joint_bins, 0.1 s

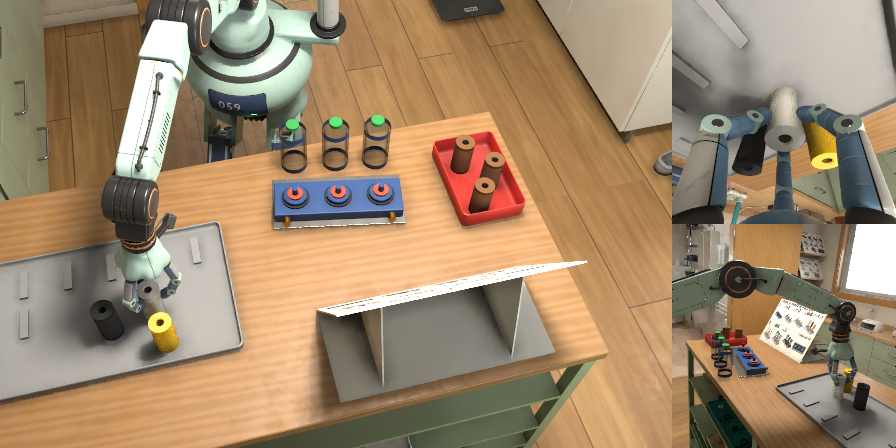R joints 2 50 50 -2 64 -43, 685 -39 75, 14 -5 -99, 74 67 7, 34, tips 0 -24 145, 22 12 146, -23 13 145. Torso joints 269. Base. Camera 1308 360 1276, -56 -5 -83, -10 99 1

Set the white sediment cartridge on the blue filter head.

128 125 129 128 130 126 35 128 128 128 128 128 128 128 128 128 128 128 128 128
